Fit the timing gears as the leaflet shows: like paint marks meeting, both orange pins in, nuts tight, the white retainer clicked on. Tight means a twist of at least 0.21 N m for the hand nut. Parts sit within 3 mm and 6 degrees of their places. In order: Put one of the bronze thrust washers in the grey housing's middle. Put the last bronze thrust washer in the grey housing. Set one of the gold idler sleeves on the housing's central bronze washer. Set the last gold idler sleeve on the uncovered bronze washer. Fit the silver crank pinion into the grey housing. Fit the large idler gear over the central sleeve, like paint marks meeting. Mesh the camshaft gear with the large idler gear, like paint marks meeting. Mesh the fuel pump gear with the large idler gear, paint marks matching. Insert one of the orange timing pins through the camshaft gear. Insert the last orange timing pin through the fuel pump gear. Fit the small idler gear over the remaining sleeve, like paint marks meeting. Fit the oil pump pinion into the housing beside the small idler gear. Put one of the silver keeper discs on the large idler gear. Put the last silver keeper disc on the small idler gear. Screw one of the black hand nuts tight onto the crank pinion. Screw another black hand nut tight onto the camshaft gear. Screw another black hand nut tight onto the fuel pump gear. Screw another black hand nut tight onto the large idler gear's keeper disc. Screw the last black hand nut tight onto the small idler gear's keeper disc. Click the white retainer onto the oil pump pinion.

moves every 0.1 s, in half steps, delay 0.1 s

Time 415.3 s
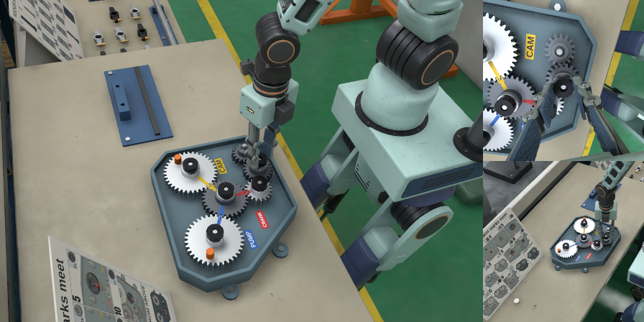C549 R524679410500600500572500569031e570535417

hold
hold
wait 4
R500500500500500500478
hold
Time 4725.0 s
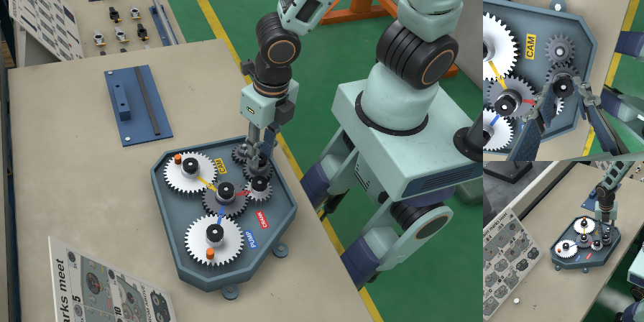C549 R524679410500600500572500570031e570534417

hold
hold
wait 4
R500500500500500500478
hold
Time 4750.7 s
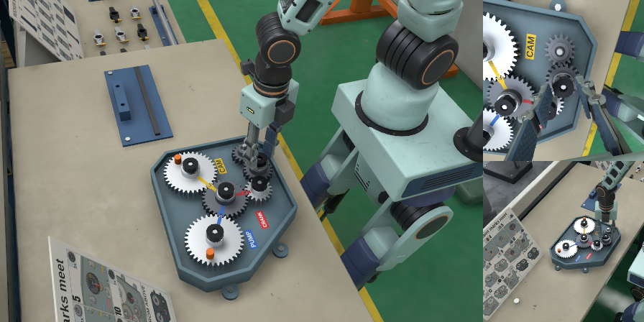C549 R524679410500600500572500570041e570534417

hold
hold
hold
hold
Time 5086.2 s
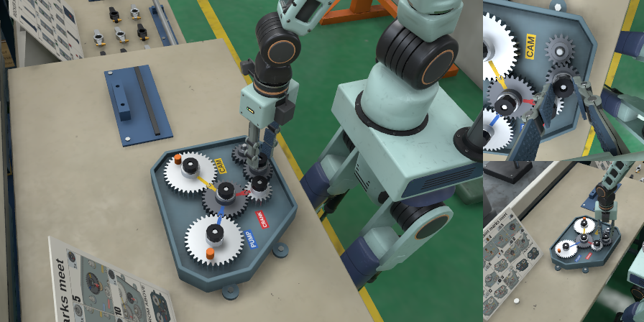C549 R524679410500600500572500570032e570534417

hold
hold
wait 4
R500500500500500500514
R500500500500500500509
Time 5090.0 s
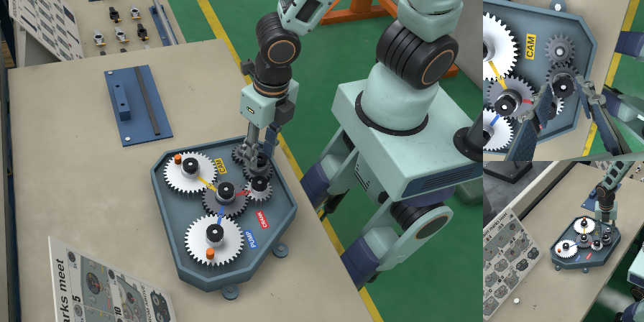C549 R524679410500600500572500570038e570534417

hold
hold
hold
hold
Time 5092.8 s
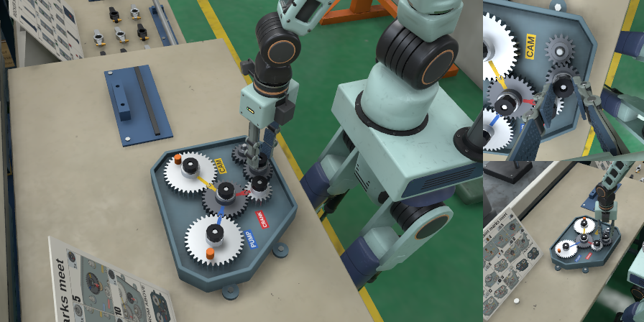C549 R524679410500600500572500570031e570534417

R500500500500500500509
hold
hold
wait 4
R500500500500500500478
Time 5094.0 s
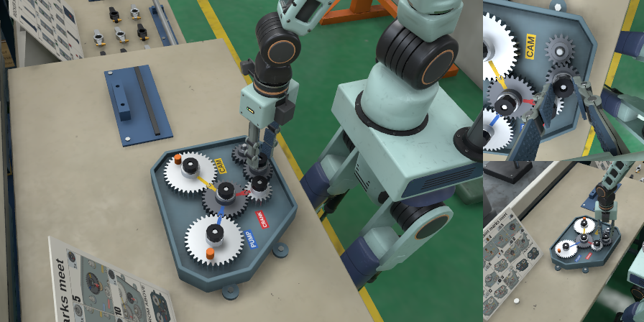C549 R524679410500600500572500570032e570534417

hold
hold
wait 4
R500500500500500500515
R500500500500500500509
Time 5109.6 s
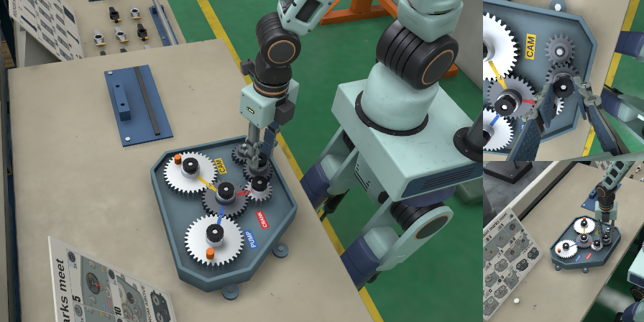C549 R524679410500600500572500570032e570534417

hold
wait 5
R500500500500500500514
R500500500500500500509
hold
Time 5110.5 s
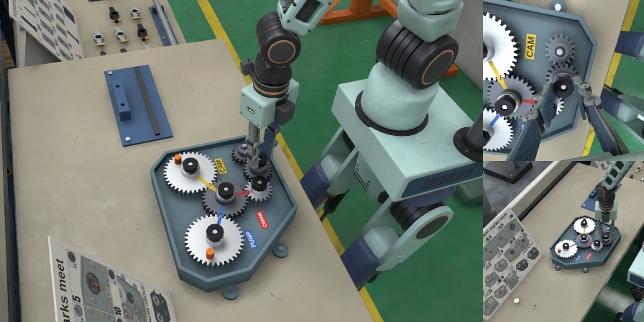C549 R524679410500600500572500570032e570534417

hold
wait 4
R500500500500500500478
hold
hold
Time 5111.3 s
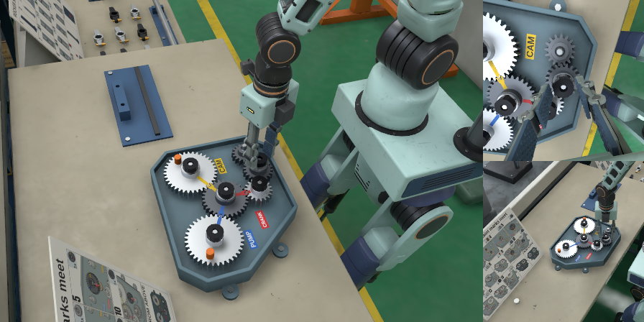C549 R524679410500600500572500570040e570534417

hold
hold
hold
hold
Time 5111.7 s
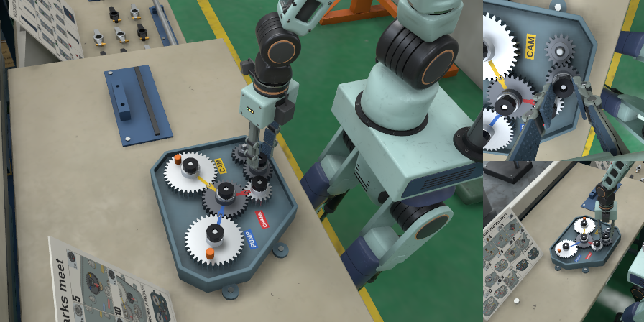C549 R524679410500600500572500570032e570534417

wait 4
R500500500500500500514
R500500500500500500509
hold
hold
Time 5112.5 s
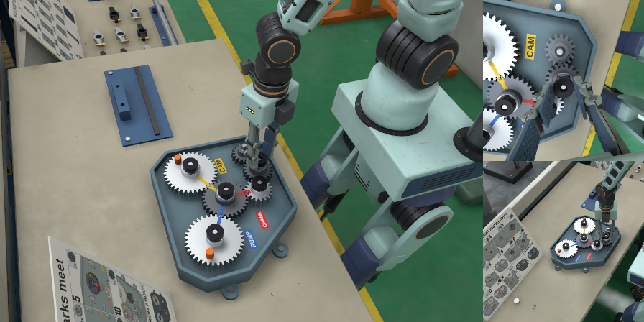C549 R524679410500600500572500570038e570534417

hold
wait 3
R500500500500500500478
hold
hold
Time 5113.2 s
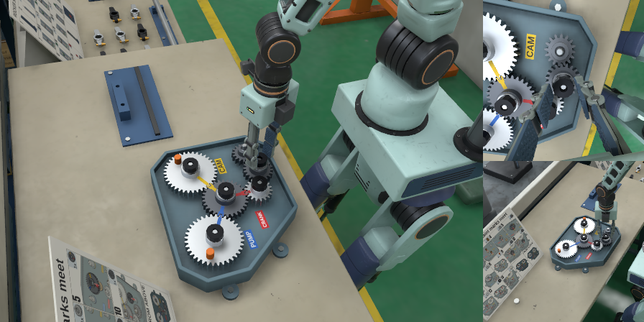C549 R524679410500600500572500570034e570534417

hold
hold
hold
hold
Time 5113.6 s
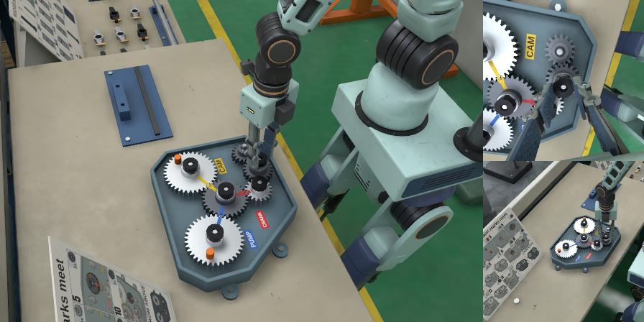C549 R524679410500600500572500570031e570534417

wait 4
R500500500500500500515
R500500500500500500509
hold
hold
hold
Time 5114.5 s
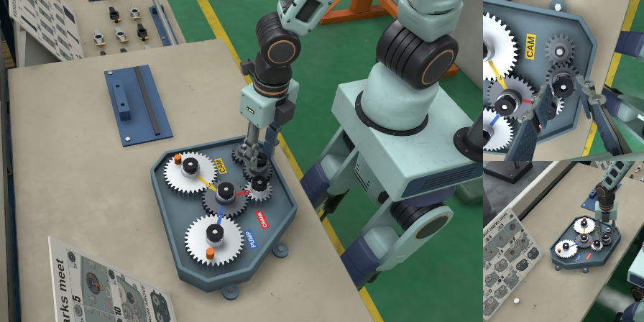C549 R524679410500600500572500570040e570534417

hold
hold
hold
R500500500500500500478
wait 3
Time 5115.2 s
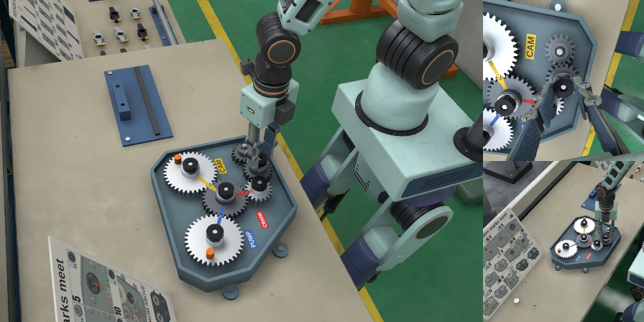C549 R524679410500600500572500570032e570534417

hold
hold
hold
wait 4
R500500500500500500515
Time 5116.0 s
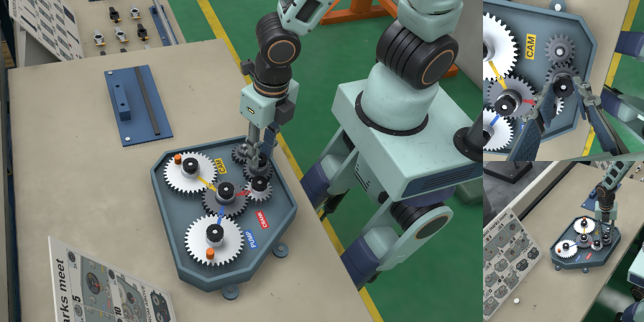C549 R524679410500600500572500570031e570534417

R500500500500500500509
hold
hold
hold
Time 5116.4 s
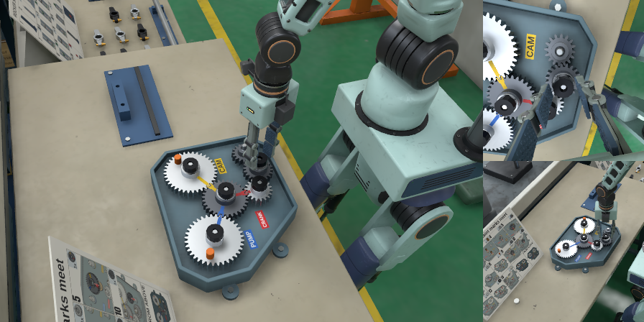C549 R524679410500600500572500570041e570534417

hold
hold
hold
R500500500500500500478
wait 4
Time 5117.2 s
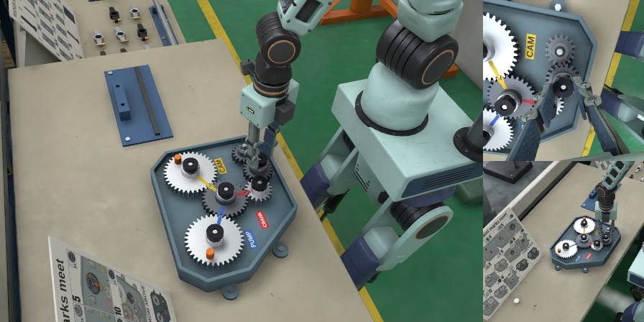C549 R524679410500600500572500570032e570534417

hold
hold
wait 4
R500500500500500500515
R500500500500500500509
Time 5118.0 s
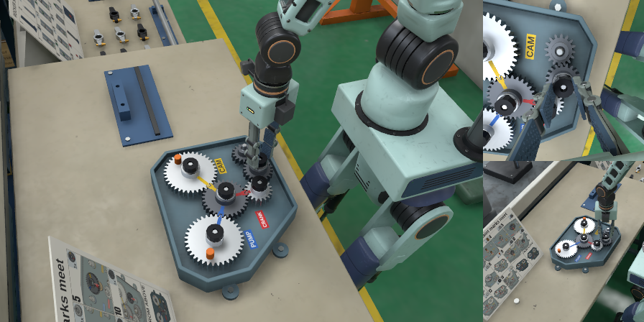C549 R524679410500600500572500570031e570534417

hold
hold
hold
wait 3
R500500500500500500478
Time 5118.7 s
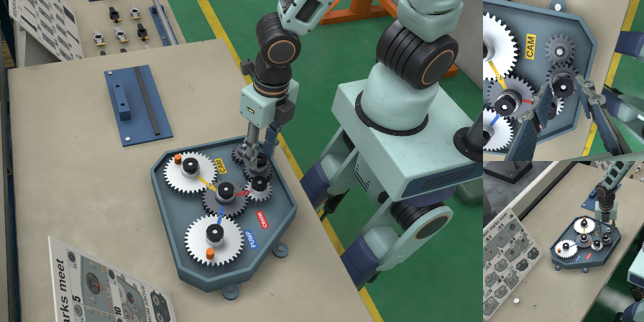C549 R524679410500600500572500570041e570534417

hold
hold
hold
hold
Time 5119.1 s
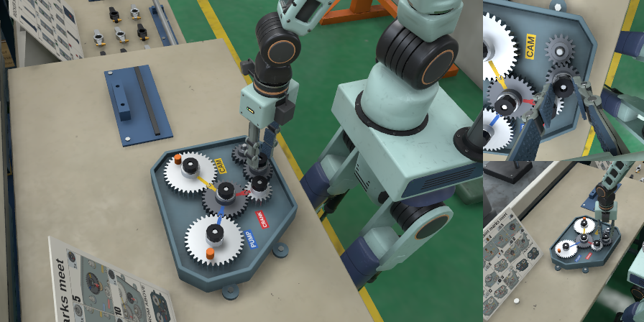C549 R524679410500600500572500570032e570534417

hold
hold
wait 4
R500500500500500500514
R500500500500500500509
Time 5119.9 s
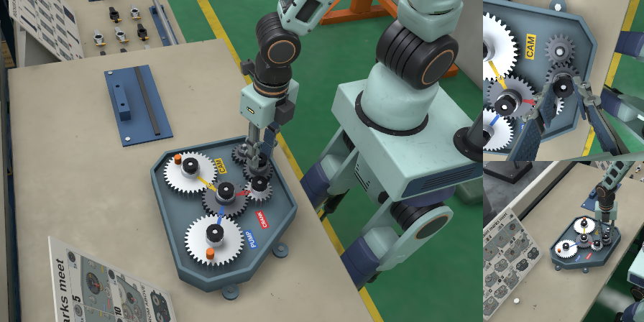C549 R524679410500600500572500570032e570534417

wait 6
R500500500500500500478
hold
hold
hold
hold
hold
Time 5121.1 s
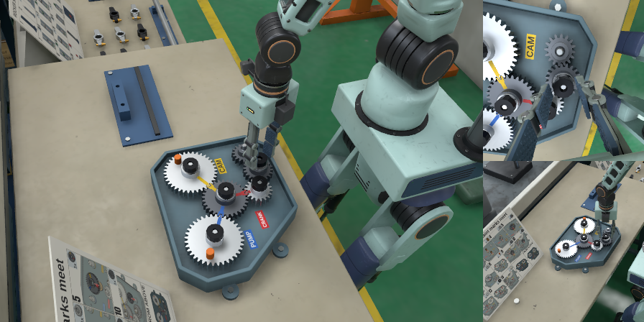C549 R524679410500600500572500570040e570534417

hold
hold
hold
hold
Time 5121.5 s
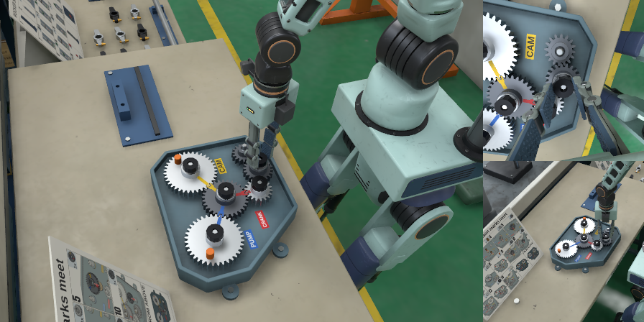C549 R524679410500600500572500570031e570534417

hold
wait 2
R500500500500500500515
R500500500500500500509
hold
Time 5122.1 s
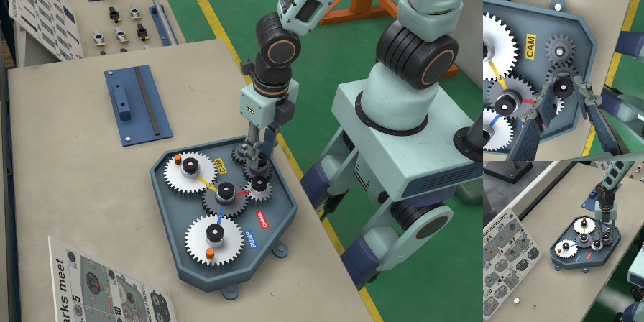C549 R524679410500600500572500570038e570534417

hold
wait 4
R500500500500500500478
hold
hold
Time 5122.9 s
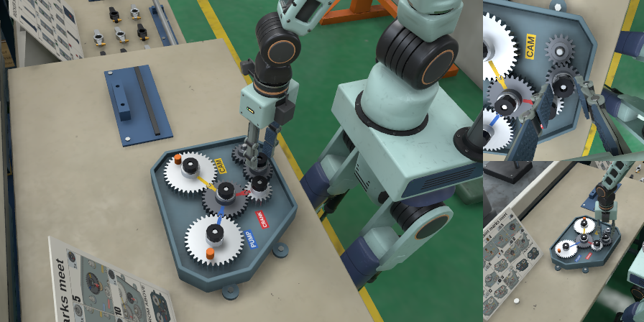C549 R524679410500600500572500570034e570534417

hold
hold
hold
hold
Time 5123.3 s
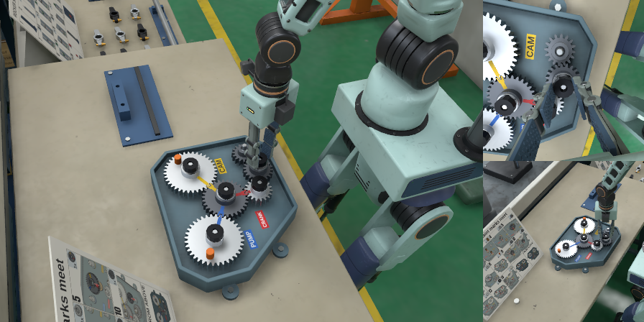C549 R524679410500600500572500570031e570534417

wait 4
R500500500500500500515
R500500500500500500509
hold
hold
hold
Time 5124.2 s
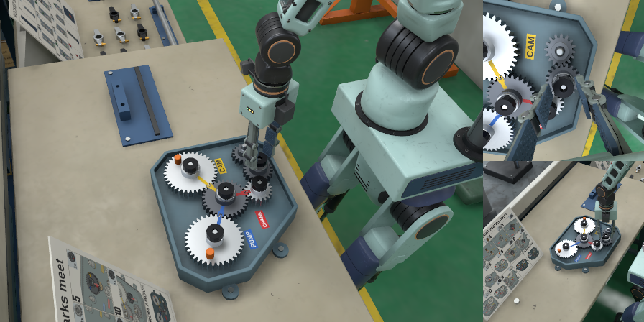C549 R524679410500600500572500570040e570534417

hold
hold
hold
R500500500500500500478
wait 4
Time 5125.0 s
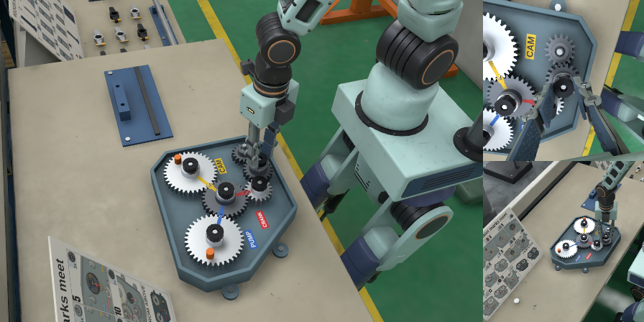C549 R524679410500600500572500570032e570534417

hold
hold
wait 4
R500500500500500500514
R500500500500500500509
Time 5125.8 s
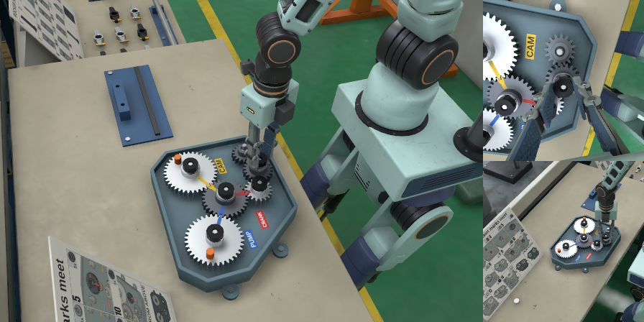C549 R524679410500600500572500570031e570534417

hold
hold
hold
hold
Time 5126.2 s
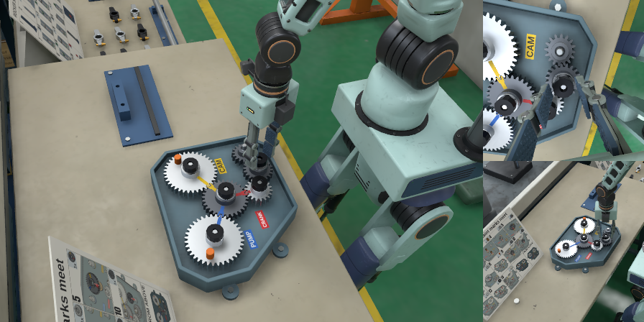C549 R524679410500600500572500570040e570534417

hold
hold
R500500500500500500478
hold
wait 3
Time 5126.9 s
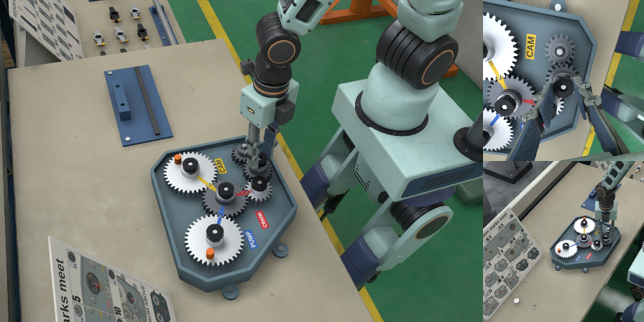C549 R524679410500600500572500570032e570534417

hold
hold
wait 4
R500500500500500500515
R500500500500500500509
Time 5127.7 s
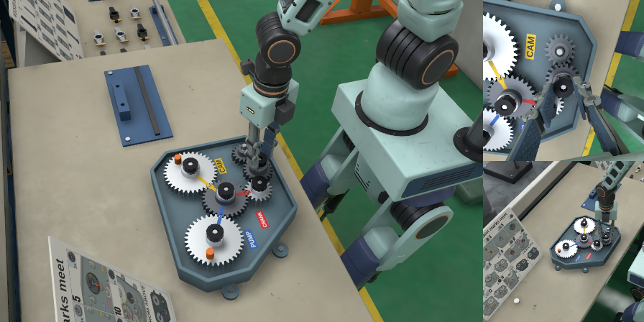C549 R524679410500600500572500570031e570534417

hold
hold
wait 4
R500500500500500500478
hold
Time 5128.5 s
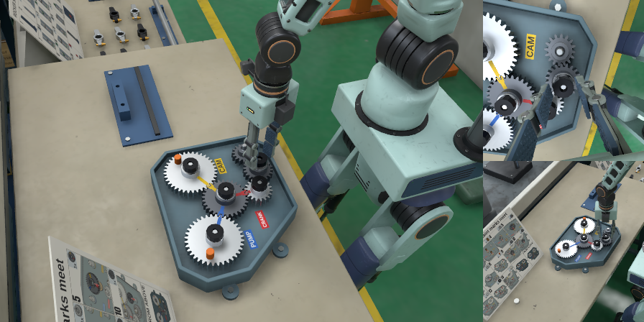C549 R524679410500600500572500570040e570534417

hold
hold
hold
hold
